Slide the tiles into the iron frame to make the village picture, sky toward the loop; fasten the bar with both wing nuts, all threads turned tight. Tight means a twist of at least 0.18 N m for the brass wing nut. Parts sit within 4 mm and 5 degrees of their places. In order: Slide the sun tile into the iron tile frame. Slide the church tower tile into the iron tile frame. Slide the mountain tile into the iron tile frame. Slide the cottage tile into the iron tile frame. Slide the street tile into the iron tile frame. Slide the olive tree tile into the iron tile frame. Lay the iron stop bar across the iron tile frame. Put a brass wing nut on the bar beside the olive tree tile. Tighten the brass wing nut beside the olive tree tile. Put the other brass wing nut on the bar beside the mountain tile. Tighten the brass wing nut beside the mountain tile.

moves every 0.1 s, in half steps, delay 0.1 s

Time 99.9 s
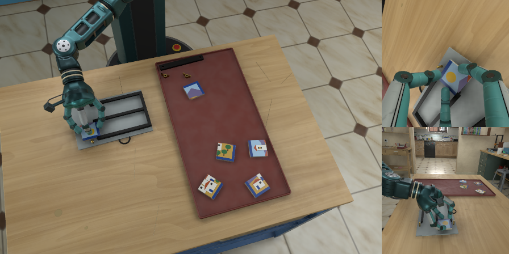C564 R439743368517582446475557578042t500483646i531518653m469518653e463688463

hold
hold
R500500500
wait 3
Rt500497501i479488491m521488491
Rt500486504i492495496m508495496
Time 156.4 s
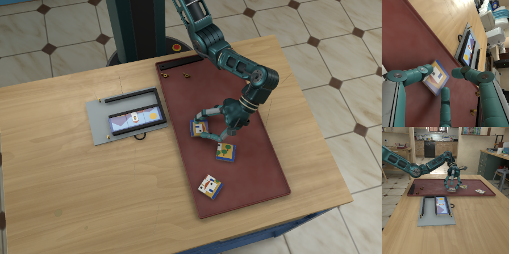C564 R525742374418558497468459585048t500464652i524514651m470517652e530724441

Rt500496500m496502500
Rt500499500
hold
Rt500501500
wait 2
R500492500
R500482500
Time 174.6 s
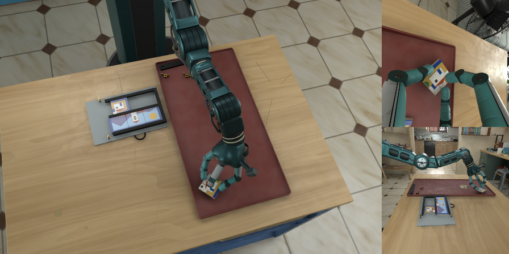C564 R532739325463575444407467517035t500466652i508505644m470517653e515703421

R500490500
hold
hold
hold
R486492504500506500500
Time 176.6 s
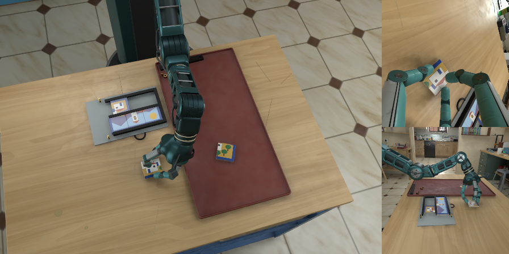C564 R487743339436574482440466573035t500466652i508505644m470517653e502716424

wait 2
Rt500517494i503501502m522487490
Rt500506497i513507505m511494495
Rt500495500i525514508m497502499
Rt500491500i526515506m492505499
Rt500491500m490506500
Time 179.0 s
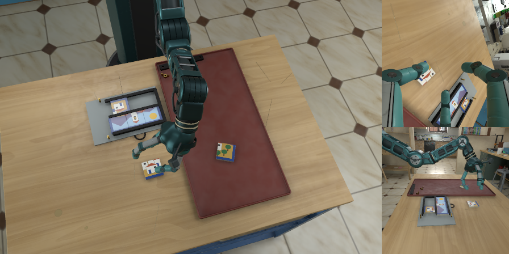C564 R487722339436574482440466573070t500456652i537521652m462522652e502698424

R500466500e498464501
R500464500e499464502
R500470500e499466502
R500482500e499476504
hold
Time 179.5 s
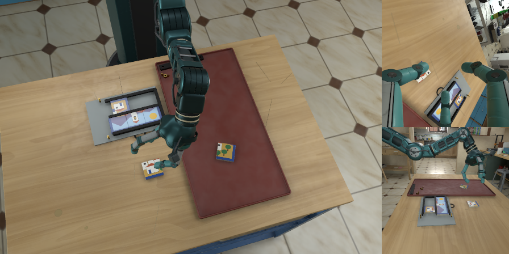C564 R487713339436574482440466573070t500456652i537521652m462522652e502688424

hold
hold
hold
hold
R500504500502492499500
R500510500504480499500
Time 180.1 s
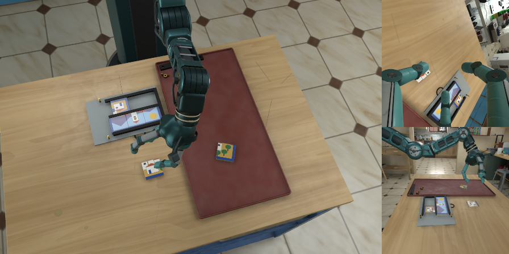C564 R487713339436574482440466573070t500456652i537521652m462522652e502687424

R498518499504464499500
R499524496505450497500
R497530497507440496500
R497530497507436496500
R498532499507436496500
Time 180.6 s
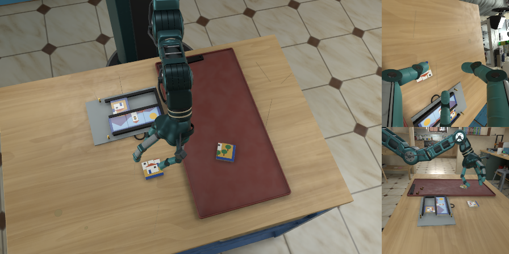C564 R487719338448577463417465544070t500456652i537521652m462522652e496694428

R497532497507436496500
R496532499505434495500
R496530499505434495500
R496530501505436495500
R496528501505436495500
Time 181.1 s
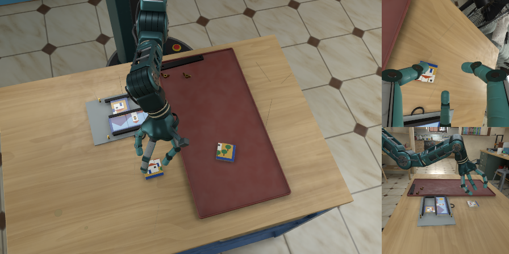C564 R487728337481581444407467485070t500456652i537521652m462522652e485697430

R497532503503438495500
R497530503501444496500
R497524505499460498500
R501514504499476498500
R501508502500488500500
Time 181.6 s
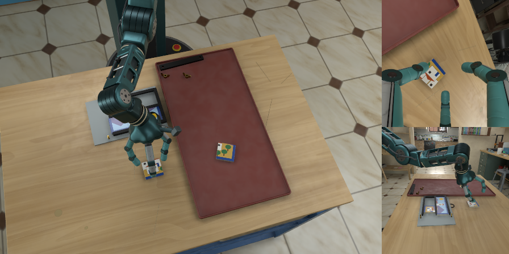C564 R488736338514582444426471440070t500456652i537521652m462522652e477689425

hold
hold
hold
R502506499
R503516497
R503526495
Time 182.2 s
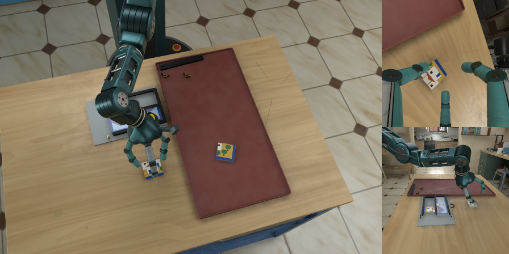C564 R488737338517582445429471436070t500456652i537521652m462522652e477687424

R503528495
R502522499
R500512500500498500500
hold
R500500500
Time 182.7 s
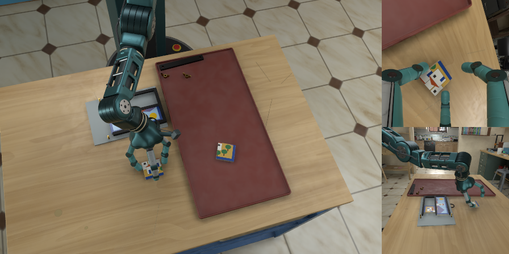C564 R488744338517582445429471435070t500456652i537521652m462522652e477685423

hold
hold
R500502500t500503500i498499500m502499500
R500504500t500508500i493496500m507496500
Rt500512500i490494500m510494500
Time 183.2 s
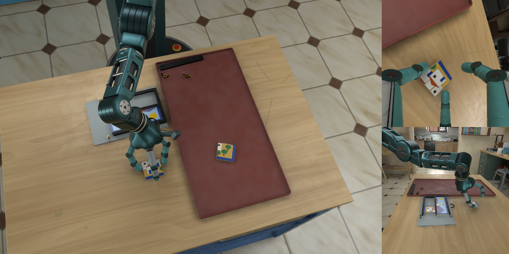C564 R488744338517582445429471435070t500457652i537521652m462522652e477685423

R500502500t500512500i490494500m510494500
R500502500t500505500i496497500m508495500
Rt500500499i496497500m498501500
Rt500507497i493496497m508495497
Rt500515495i484491493m517490493
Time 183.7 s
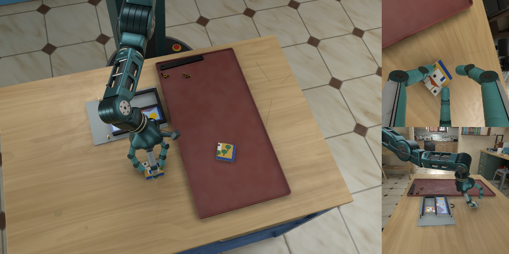C564 R488744338517582445429471435049t500466653i527515652m470517653e477684423

Rt500521493i479488489m525486489
Ri485491492
Ri493496497
Ri499500501
hold
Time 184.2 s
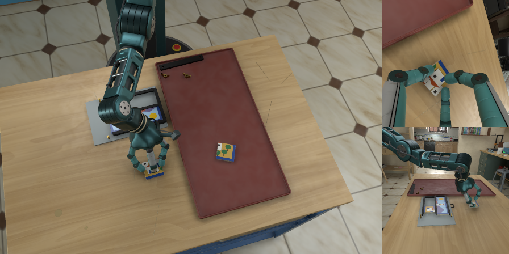C564 R488744338517582445429471435034t500467652i506504644m470518653e477684423

hold
R500494500
R500486500
R500474500
R500468500
R500472500
R500480500
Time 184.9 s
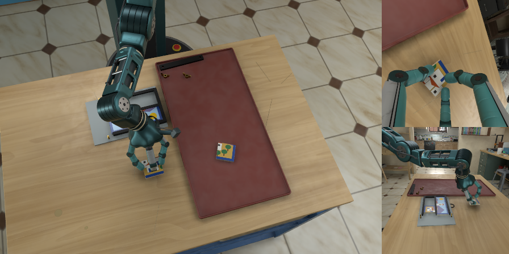C564 R488740338517582445429471435034t500467652i507504644m469518653e477685423

hold
R500496500
hold
hold
R496494501497492503500
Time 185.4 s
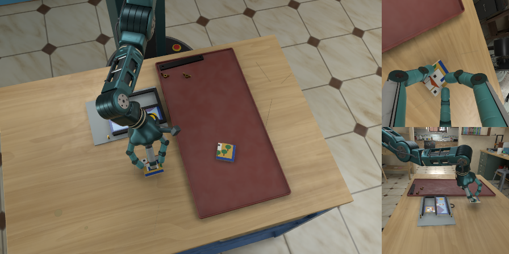C564 R488737338517582445429471435034t500467652i507504644m469518653e477685423

R488490501493480506500
R478482504486464510500
R471476508481448513500
R466478511480440518500
R463484516478436520500
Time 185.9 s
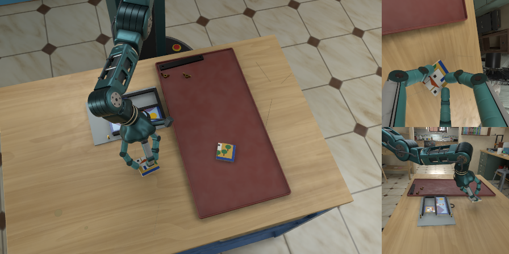C564 R484733338526578443451460423034t500467652i507504644m469518653e474683422

R464494522480434520500
R465498524483434521500
R464502528483436521500
R463504532485436521500
R464502538489434520500
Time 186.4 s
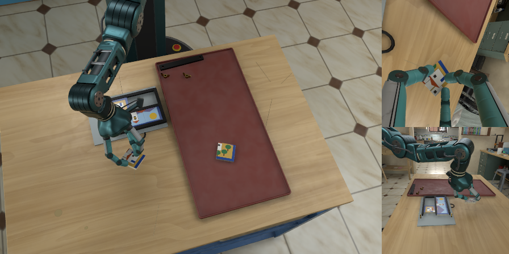C564 R475731344545574451510441420034t500467652i507504644m469518653e468680422

R465498540492434519500
R466498544495434520500
R468496545497436519500
R469496547501436518500
R469494547505436519500
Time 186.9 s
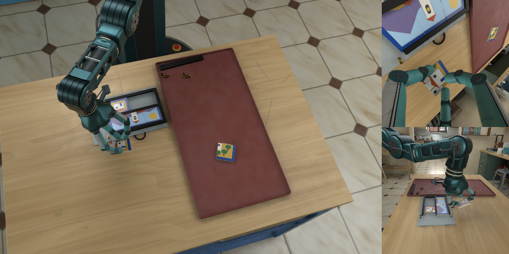C564 R465731357554581477563443448034t500467652i507504644m469518653e465680423

R469494547509436520500
R471496547512438522500
R473498546514438523500
R472500544519438524500
R469500541520438522500
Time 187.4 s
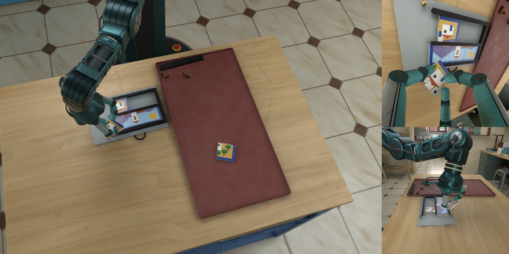C564 R456731371540590515592461492034t500467652i507504644m469518653e467682423

R469504539522438519500
R468510537521436517500
R468514535522436515500
R467516531521438511500
R468518527521444509500
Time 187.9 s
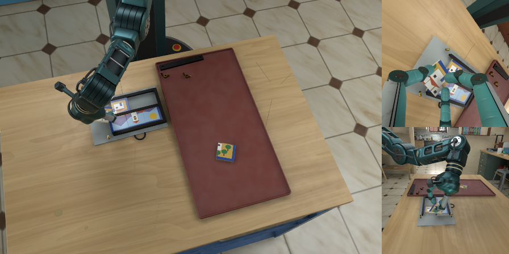C564 R446733382505588547587474541034t500467652i507504644m469518653e473689426

R474516521516458506500
R483510513509472504500
R493506506502486501500
hold
R500500500500500500500
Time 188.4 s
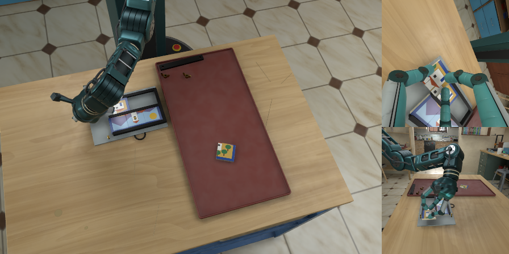C564 R440736387482582555570471565034t500467652i507504644m469518653e475696430

hold
R500500500
R500508500
R500518500
R502526499
R502528501
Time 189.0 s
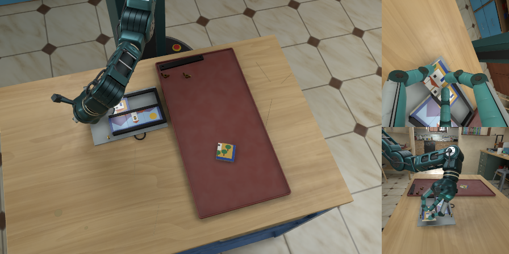C564 R440738387482582555570471565034t500467652i507504644m469518653e475696431

R505522503
R509512502
R513504503
R516502504
R519500508
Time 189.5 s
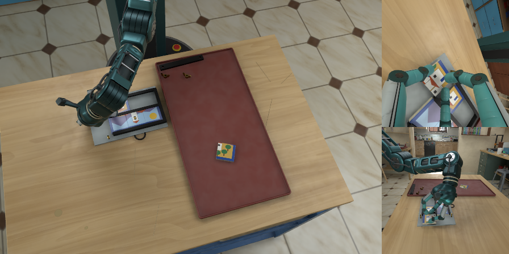C564 R441743387482582555570471565034t500467652i507504644m469518653e476698432

R520498507
R518500506
R511500503
R507500502
R502500501
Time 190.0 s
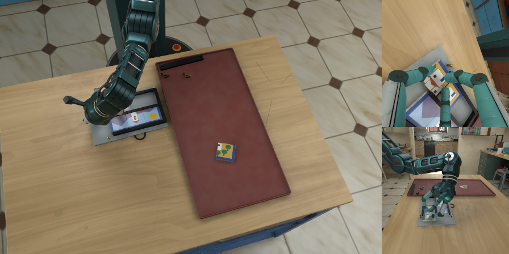C564 R446743389482582555570472565034t500467652i507504644m469518653e479700433

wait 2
Rt500518494i502501501m522487491
Rt500507497i514508505m511494496
Rt500494500i526515508m498501500
Rt500490500i528516507m493504500
Rt500489500m491505500
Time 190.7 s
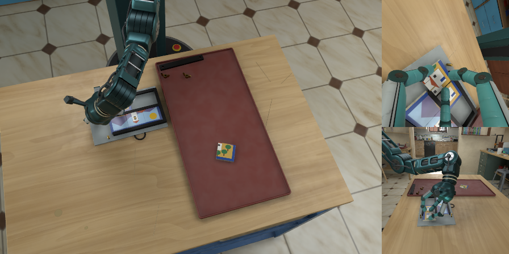C564 R446743389483582555570471565043t500466652i518510649m470517652e479700433

Rt500493500
Rt500498500m493504500
Rm493504501
Rm493504501
Rm493504501
Rm492504501
hold
Rm492505501
R502500499501500496500
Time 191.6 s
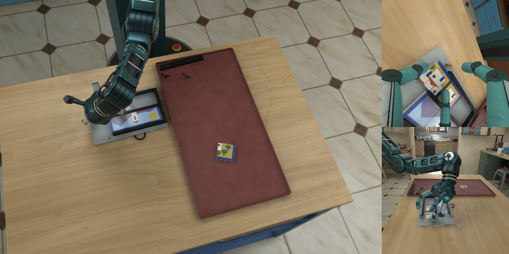C564 R446742389483582555570471565069t500456652i537522653m464521652e479700433

R501498502505500488500m491505502
R506498507506500484500
R515496509505500480500m496502501
R526494512504500484500m503498500
R535496514m506497499
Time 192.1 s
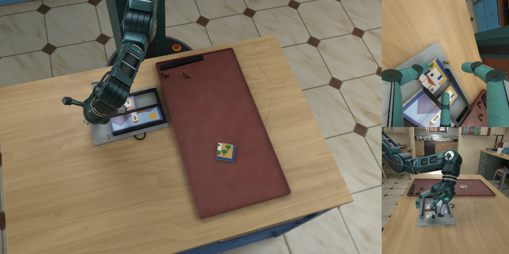C564 R448742390492581558566461564075t500456652i537522653m456525654e476699432

R540500512
R540500512m504498499
R534500510
R522500507
R512502505t500501500
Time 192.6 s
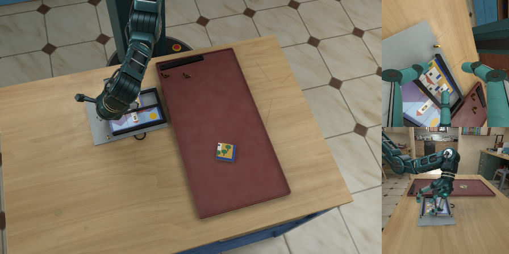C564 R458741393494581558565459564070t500456652i537522653m462522652e481702435

R505502503
hold
hold
R500492500
R501482498499502498500
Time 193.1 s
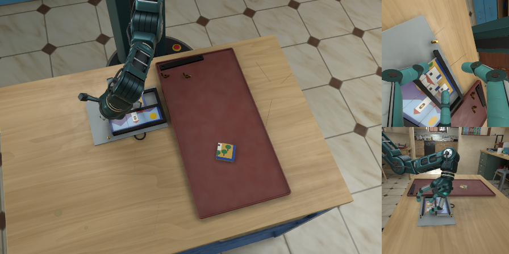C564 R459741394494581559565459564070t500457652i537522653m462522652e482703435

R507470488497510497500
R516466475493520496500
R530472457486536493500
R541480442479548489500t500499500
R546486437476554486500
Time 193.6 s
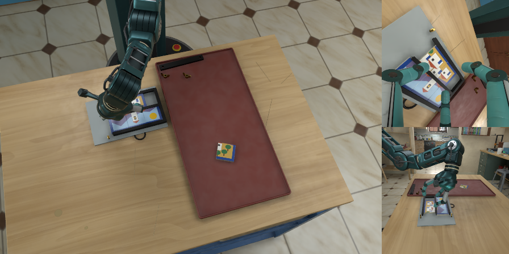C564 R465734387509585551575460552069t500457652i537522653m462522652e481697430

R548488438477556483500
R549492442479558483500
R548496446478558481500
R550498448477558477500
R551498452477558477500
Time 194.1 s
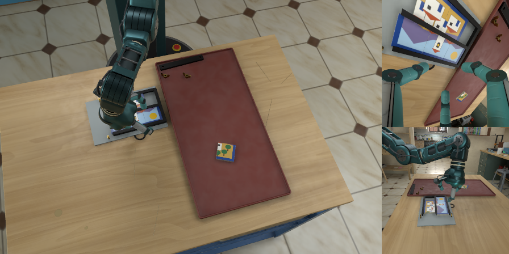C564 R479732369543588518587454516070t500456652i537522653m462522652e479689425

R552500453481558476500
R555500457485558475500
R556500461487560474500
R554498463490562476500
R555498467495564474500
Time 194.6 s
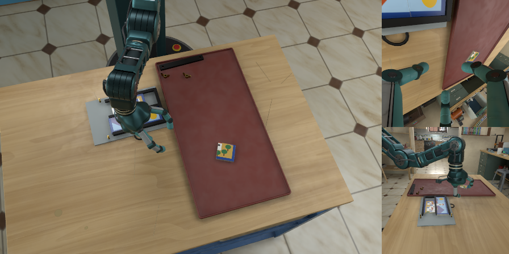C564 R494732356560576475573435479070t500456652i537522653m462522652e480695429

R556498469500564475500
R557498473502564477500
R557498479507566478500
R556500485510566477500
R557498489512566476500
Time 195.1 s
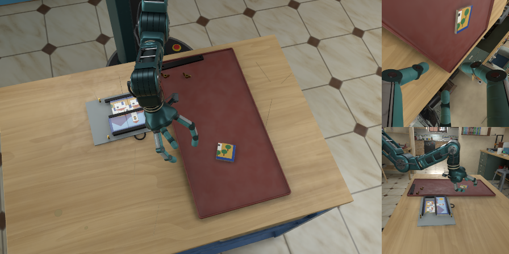C564 R510731348549565442532424443070t500456652i537522653m462522652e487701434

R557500498515566478500
R556500502517566477500
R555502506518564475500
R554504511520564472500
R551506514520564472500
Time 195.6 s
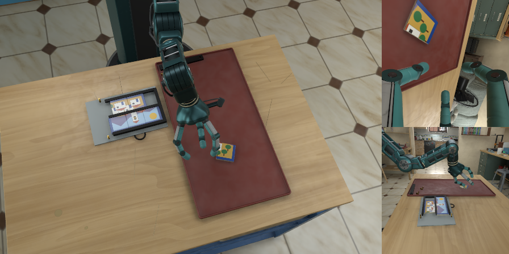C564 R525731348522567429475434430070t500456652i537522653m462522652e497704437

R549508512520564474500
R548510510518564475500
R548512508518564475500
R548514510518562473500
R546512509514556476500
